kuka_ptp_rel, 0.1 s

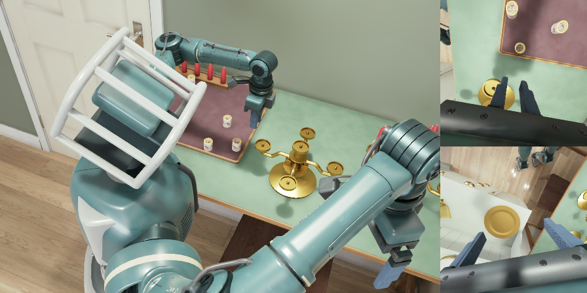R joints -13 144 42 74 -39 115 -156, 371 -304 473, 0 0 -100, 0 100 0, 110. L joints 101 70 -89 113 98 -100 6, 400 328 158, 0 1 -100, 60 80 0, 23. Torso joints 467. Base. Camera 58 -603 1040, 17 68 -71, 98 -20 4

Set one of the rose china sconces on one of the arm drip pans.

R: PTP_REL {A1 0.03, A2 0.04, A3 0.02, A4 0.02, A5 0.04, A6 0.01, A7 0.06}
L: PTP_REL {A1 -0.49, A2 0.83, A3 -0.18, A4 0.55, A5 -0.42, A6 0.51, A7 0.22}
L: GRIP(45.0)
